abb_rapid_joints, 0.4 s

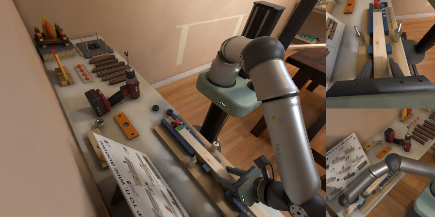R joints -37 63 28 71 -45 98 -15, 429 350 53, -1 -72 -70, -100 2 0, 47. Torso joints 542. Base. Camera 767 381 588, -46 -52 -71, -80 60 8
MoveAbsJ [-36.9,62.6,28.1,71.4,-44.5,97.7,-15.0], vmax, fine, tool0;
g_MoveTo 46.7;
Set_torso [541.8];
Set_base [0.0,0.0,0.0];

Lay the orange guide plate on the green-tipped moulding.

MoveAbsJ [-36.0,59.8,28.3,73.0,-44.1,98.4,-15.8], vmax, fine, tool0;
Set_base [0.0,0.2,0.0];
